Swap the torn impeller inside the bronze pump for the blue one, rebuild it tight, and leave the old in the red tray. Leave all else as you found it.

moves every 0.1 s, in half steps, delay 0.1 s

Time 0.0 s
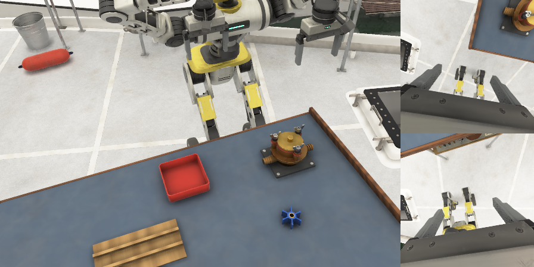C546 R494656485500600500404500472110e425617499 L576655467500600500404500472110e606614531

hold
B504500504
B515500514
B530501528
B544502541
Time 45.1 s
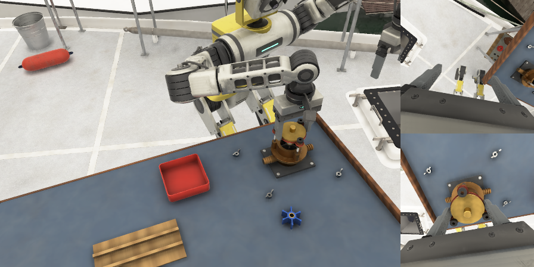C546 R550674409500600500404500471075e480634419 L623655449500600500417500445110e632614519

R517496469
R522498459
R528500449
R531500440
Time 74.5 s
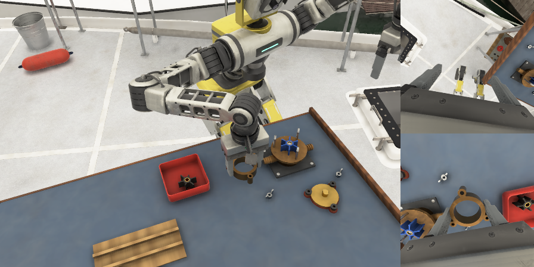C546 R515688392500600500405501470070e453645426 L623655449500600500417500445110e632614519

R572428540
R593458552
R603482557e574458489
R602494555500500500500e575460492
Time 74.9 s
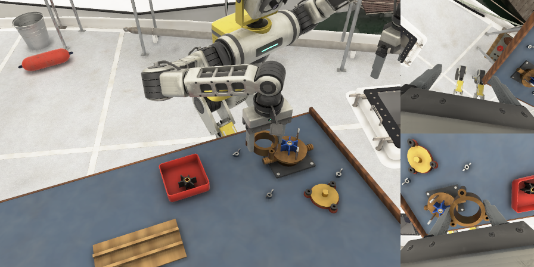C546 R532673401500600500405500470070e464635424 L623655449500600500417500445110e632614519

R585500548
R564504536
R535514518
R512520505
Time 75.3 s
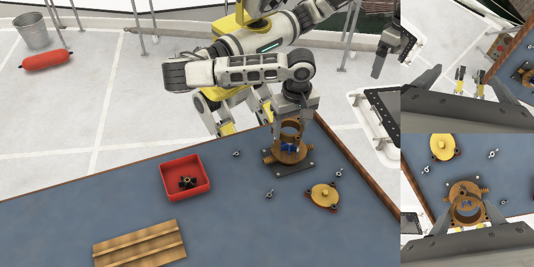C546 R549674410500600500405500470070e478629423 L623655449500600500417500445110e632614519

R500514500
hold
hold
hold
hold
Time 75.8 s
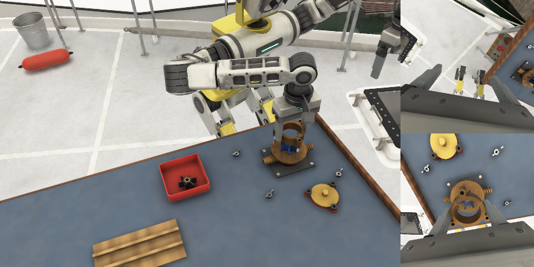C546 R549677410500600500405500470070e479630422 L623655449500600500417500445110e632614519

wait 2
R500498500
R500500500
R500504500
R500506500
R500508500
R500508500
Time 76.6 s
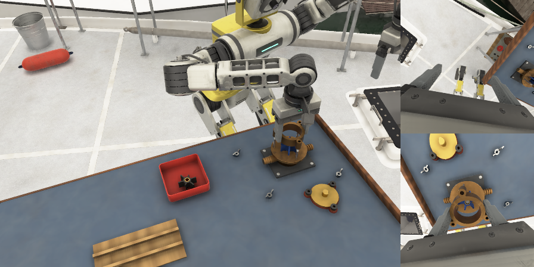C546 R549678410500600500405500470070e478630422 L623655449500600500417500445110e632614519

R500508500
R500506500
R501508502
R501508502
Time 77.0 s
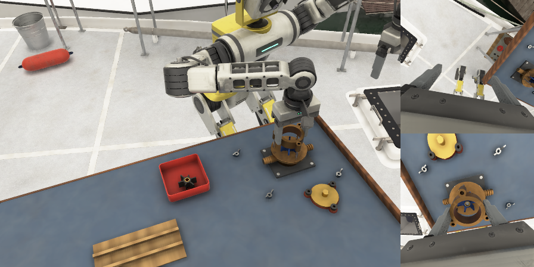C546 R549680410500600500405500470070e478631421 L623655449500600500417500445110e632614519

R500508500
R500508500
R500508500
R500508500
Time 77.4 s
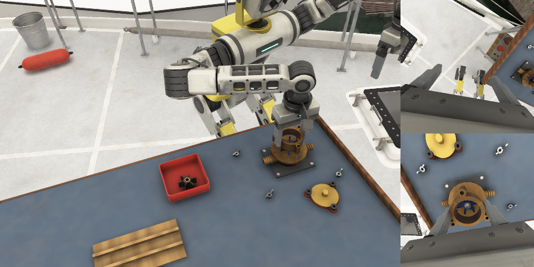C546 R549683410500600500405500470070e478632421 L623655449500600500417500445110e632614519

R498508501
R498508501
R500506500e501496502
R500508500
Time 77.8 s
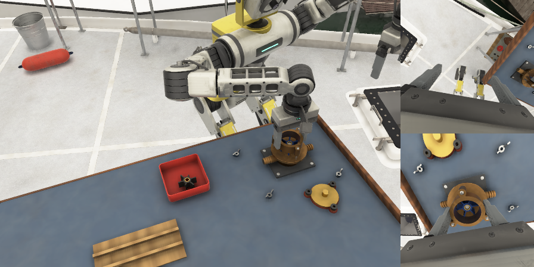C546 R549685410500600500405500470070e478633420 L623655449500600500417500445110e632614519

R501508502
R501508502
R500506500
R500508500
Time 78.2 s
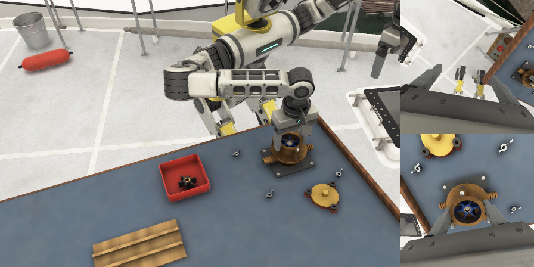C546 R549687410500600500405500470070e478633420 L623655449500600500417500445110e632614519

R500508500
R500508500
R500506500
hold
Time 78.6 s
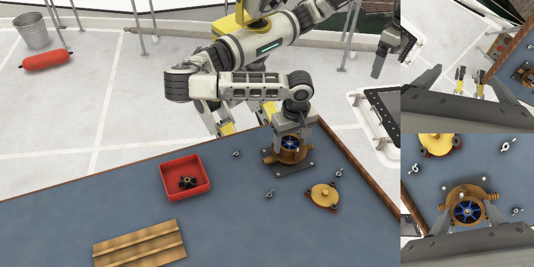C546 R549690410500600500405500470070e478634420 L623655449500600500417500445110e632614519

hold
R500502500500500500516
hold
hold
